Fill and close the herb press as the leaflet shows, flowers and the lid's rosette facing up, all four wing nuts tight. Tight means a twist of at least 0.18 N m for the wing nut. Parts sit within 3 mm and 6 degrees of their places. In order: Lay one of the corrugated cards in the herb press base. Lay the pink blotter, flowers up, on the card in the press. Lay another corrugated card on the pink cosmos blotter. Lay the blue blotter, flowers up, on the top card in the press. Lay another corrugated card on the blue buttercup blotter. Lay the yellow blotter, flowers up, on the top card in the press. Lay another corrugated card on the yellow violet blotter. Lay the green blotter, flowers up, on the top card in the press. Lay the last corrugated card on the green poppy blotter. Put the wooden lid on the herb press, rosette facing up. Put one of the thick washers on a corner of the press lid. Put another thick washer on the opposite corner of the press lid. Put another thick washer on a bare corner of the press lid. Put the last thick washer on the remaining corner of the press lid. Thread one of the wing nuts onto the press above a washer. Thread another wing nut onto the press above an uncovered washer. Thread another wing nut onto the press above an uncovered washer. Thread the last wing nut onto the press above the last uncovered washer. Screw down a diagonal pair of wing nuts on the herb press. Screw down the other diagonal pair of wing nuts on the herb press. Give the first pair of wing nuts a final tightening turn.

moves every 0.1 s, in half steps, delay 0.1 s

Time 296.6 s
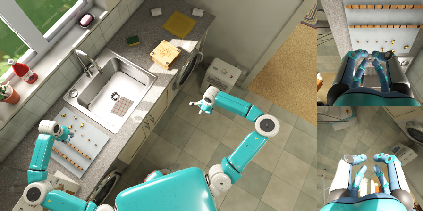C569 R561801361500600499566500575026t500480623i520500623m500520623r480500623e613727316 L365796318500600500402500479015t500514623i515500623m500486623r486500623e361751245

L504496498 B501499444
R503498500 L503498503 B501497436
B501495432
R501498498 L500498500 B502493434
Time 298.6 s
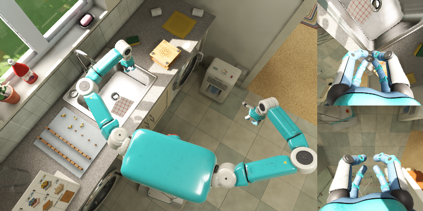C569 R630800349500600500598500520026t500480623i520500623m500520623r480500623e644727280 L448795434500600500409500542015t500514623i515500623m500486623r486500623e399751373

B567480464
L502498500 B565480466
B562479470
B557478475
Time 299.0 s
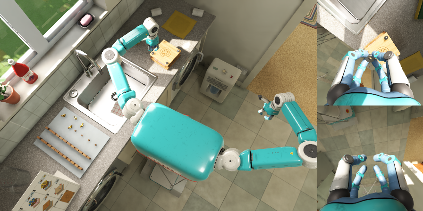C569 R651801356500600500600500503026t500480623i520500623m500520623r480500623e652727286 L486795470500600500418500557015t500514623i514500623m500486623r486500623e427751419

B551477479
B545476484
R497496496 L495496495 B537475491
B529474498
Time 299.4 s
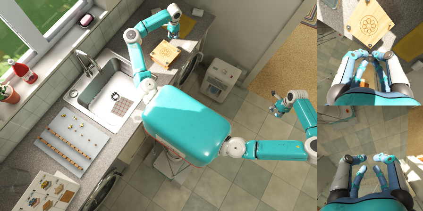C569 R666801360499600500600501490026t500480623i520500623m500520623r480500623e659727289 L517796494500600500426500567015t500514623i514500623m500486623r486500623e453751452

B520473506
R495494495 B512473513
L495494495i484501491m501518490r515501492
hold
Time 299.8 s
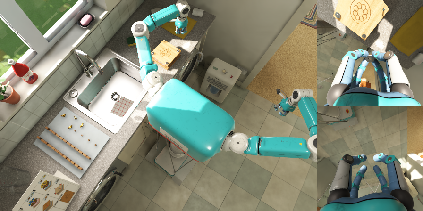C569 R672801363499600500599501488026t500480623i520500623m500520623r480500623e662727292 L526796500500600500427500569015t500514623i514500623m500486623r486500623e464751463

hold
hold
hold
hold
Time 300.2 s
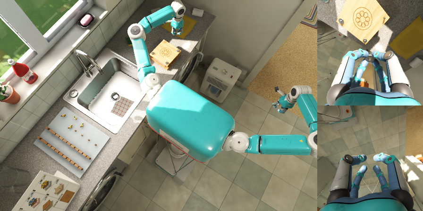C569 R671801366499600500600500490026t500480623i520500623m500520623r480500623e664727296 L521795499500600500426500567015t500514623i514500623m500486623r486500623e460751460

hold
hold
hold
hold
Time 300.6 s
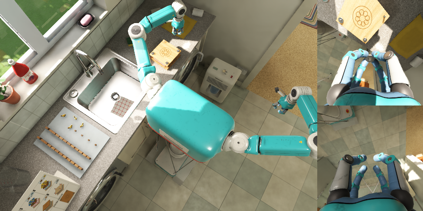C569 R670801364500600500599500490026t500480623i520500623m500520623r480500623e664727295 L522795499500600500426500567015t500514623i514500623m500486623r486500623e461751461

L489512506t500486493i481501489m501522487r518501490 B500500500
L474528513t500479488i472501481m501530479r527501482
L459548522t500478486i471501479m501531477r528501480
L445566534i471501479m501531477r528501480
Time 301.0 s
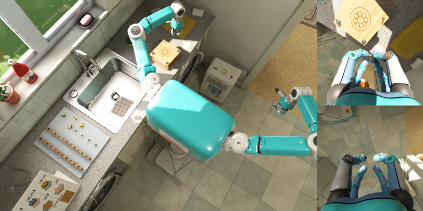C569 R670801364500600500599500489026t500480623i520500623m500520623r480500623e663727294 L519800501500600500426500568014t500514623i514500622m500486623r487500622e459752460

R498498502 L439580544i471501479m501531477r528501480
R498498502 L435584544
L438580538
L447574532500500500500
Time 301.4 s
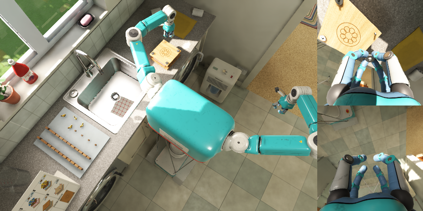C569 R671801365500600500599500489026t500480623i520500623m500520623r480500623e663727295 L506818511500600500426500567014t500513623i514500622m500486623r487500622e454759459

L465564521
L485546509
L496522501
R499496496 L498504498
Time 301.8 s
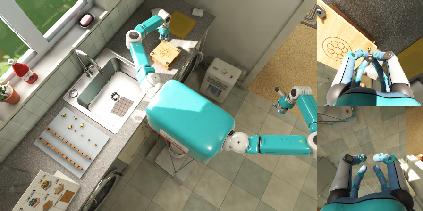C569 R671801365500600500599500489026t500480623i520500623m500520623r480500623e664727295 L499830514500600500426500567014t500513623i514500622m500486623r487500622e453765459

L500496498
R499496496 L504496499
hold
L500496500
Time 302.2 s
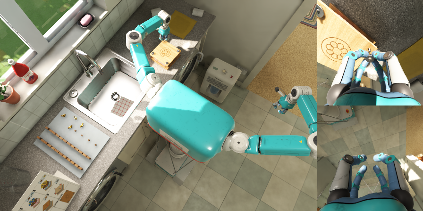C569 R671801365500600500599500489026t500480623i520500623m500520623r480500623e664727295 L499831514500600500426500567014t500513623i514500622m500486623r487500622e453765459

hold
hold
hold
hold
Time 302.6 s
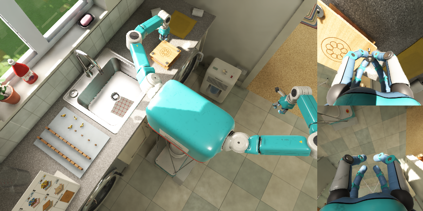C569 R671800365500600500599500490026t500480623i520500623m500520623r480500623e664727295 L499831514500600500426500567014t500513623i514500622m500486623r487500622e454765459

L500502498
L498506498
L497508496
L497508496
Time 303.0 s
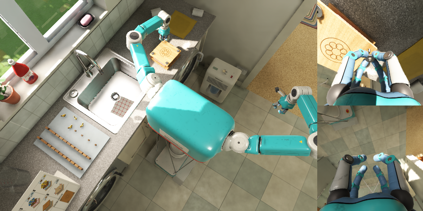C569 R671801365500600500599500490026t500480623i520500623m500520623r480500623e664727295 L499832514500600500426500567014t500513623i514500622m500486623r487500622e454765459

L498508498
L498510498i471501479m501531477r528501480
L497510496i471501479m501531477r528501480
L497508496i471501479m501531477r528501480
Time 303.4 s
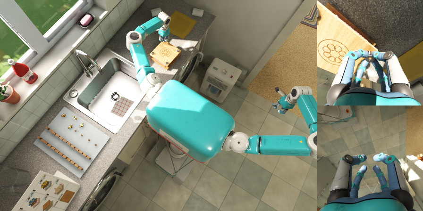C569 R671801365500600500599500490026t500480623i520500623m500520623r480500623e664727295 L499834514500600500426500567014t500513623i514500622m500486623r487500622e453766459

L498508498i471501479m501531477r528501480
L500508500i471501479m501531477r528501480
L500506500i471501479m501531477r528501480
L500504498i471501479m501531477r528501480
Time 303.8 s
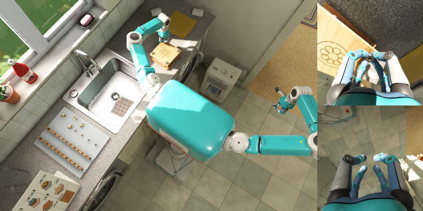C569 R671801365500600500599500490026t500480623i520500623m500520623r480500623e664727295 L499837514500600500426500567014t500513623i514500622m500486623r487500622e454768459

L500504498i471501480m501531477r528501481
L500504498i471501480m501531477r528501481
L498504498i471501480m501531477r528501481
L498502498t500478486i471501479m501531477r528501480
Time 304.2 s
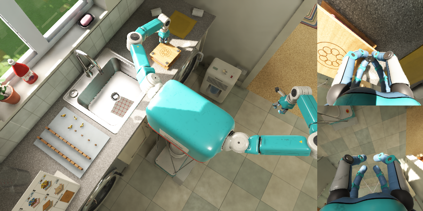C569 R671801365500600500599500490026t500480623i520500623m500520623r480500623e664727295 L499838514500600500426500567014t500513623i514500622m500486623r487500622e454768459

L498500498i471501479m501531477r528501481
Li471501479m501531477r528501481
Li471501479m501531477r528501480
Li471501479m501531477r528501480
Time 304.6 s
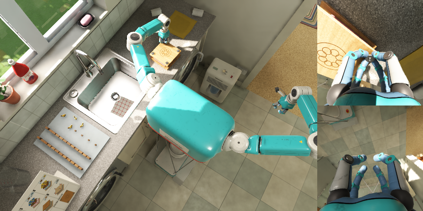C569 R671801365500600500599500490026t500480623i520500623m500520623r480500623e664727295 L499839514500600500426500567014t500513623i514500622m500486623r487500622e454769459

Lt500483490i477501485m501525484r522501486
Lt500494497i491500496m500509496r508500496
L500498498t500501500i501500500m500499500r499500500
L500496498t500502500i502500500m500498500r498500500
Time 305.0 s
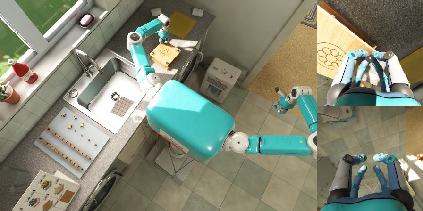C569 R671801365500600500599500490026t500480623i520500623m500520623r480500623e664727295 L499839514500600500426500567015t500514623i515500623m500486623r486500623e454769459

L500492498t500503500i503500500m500497500r497500500
L500476500t500504500i503500500m500496500r497500500
L499456496500502500500t500506500i506500500m500493500r494500500
L496434480500510500500i504500500m500495500
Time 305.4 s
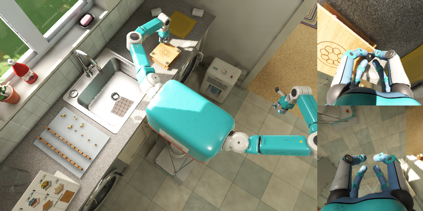C569 R671801365500600500599500490026t500480623i520500623m500520623r480500623e664727295 L499835514500600500426500567023t500518624i518500623m500482623r483500623e453768459

L491418461500520500500i503500500
L484420434500534500500
L480428412500546500500
L479432402500550500500
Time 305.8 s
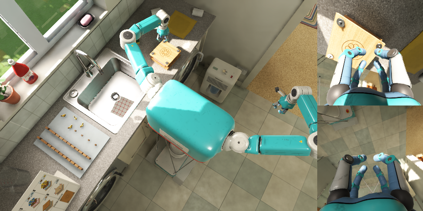C569 R671801365500600500599500490026t500480623i520500623m500520623r480500623e664727295 L497820503500600500441500580031t500522624i522500623m500478623r478500623e445759455

L479430404500552500500
L478422412500554502500
L478414423498558502500
L479404441498558500500
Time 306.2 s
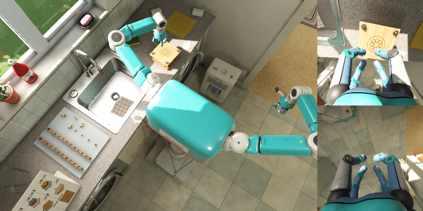C569 R671801365500600500599500490026t500480623i520500623m500520623r480500623e664727295 L492804484499600501476499597031t500522624i522500623m500478623r478500623e432748445

L479394459498558500500
L480392479498554500500
L483400497498548500500
L489422504500536500500
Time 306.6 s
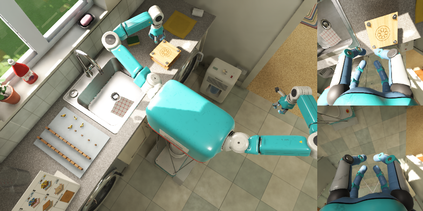C569 R671801364500600500599500490026t500480623i520500623m500520623r480500623e664727295 L488782477500600500518500598031t500522624i522500623m500478623r478500623e427740438

L493448505500524500500
L496472503500512500500
L498488500
hold
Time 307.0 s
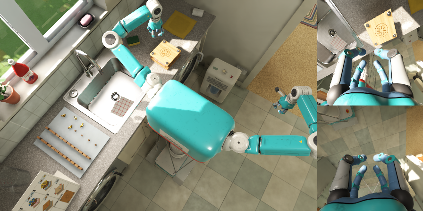C569 R671801365500600500599500490026t500480623i520500623m500520623r480500623e664727295 L487772478500600500533500594031t500522624i522500623m500478623r478500623e429739439

hold
hold
B495500506
B485500517
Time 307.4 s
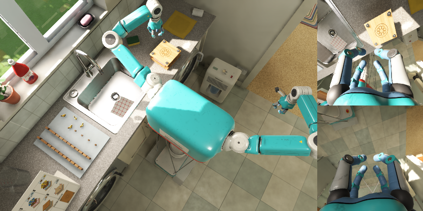C569 R671801365500600500599500490026t500480623i520500623m500520623r480500623e664727295 L486772478500600500533500594031t500522624i522500623m500478623r478500623e429739439

L495496493500500500500 B474500529
R493494491 L490494489 B465500539
R495496495 L493496493 B457501552
R498498502 L498498498 B449501564
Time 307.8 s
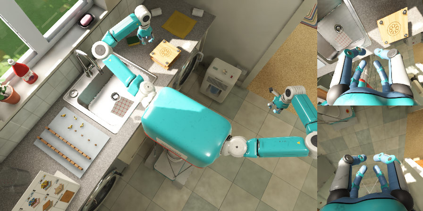C569 R661800365500600500600500498026t500480623i520500623m500520623r480500623e661727295 L468772462500600500525500597031t500522624i522500623m500478623r478500623e417739422

B442501576
L498496496 B437500586
R498496496 L496496494 B435501593
B435501599
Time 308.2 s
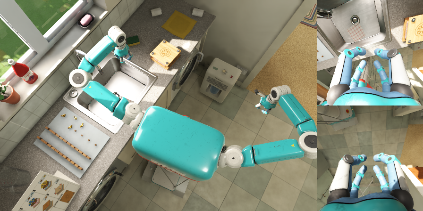C569 R643800364500600500599500515026t500480623i520500623m500520623r480500623e655727296 L436772427500600500508500600031t500522624i522500623m500478623r478500623e393739381

B435501605
L500498500 B437500604
B443502596
B450504588
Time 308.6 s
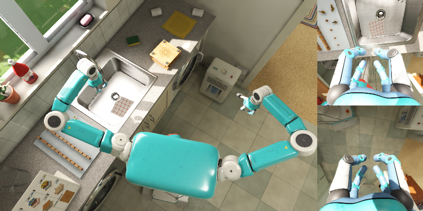C569 R621800362500600500594500535026t500480623i520500623m500520623r480500623e647727298 L405772380500600500487500599031t500522624i522500623m500478623r478500623e373739325

B457503582
R500500504 B465502573
L504496500 B476503560
B486504547
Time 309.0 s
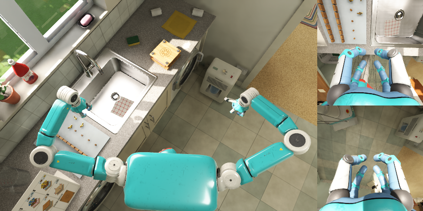C569 R606800360500600500588500548026t500480623i520500623m500520623r480500623e641727299 L390772346500600500473500596031t500522624i522500623m500478623r478500623e366739285

R499500506
R501500503 L499500506
R506500497 L504496505
L505494498
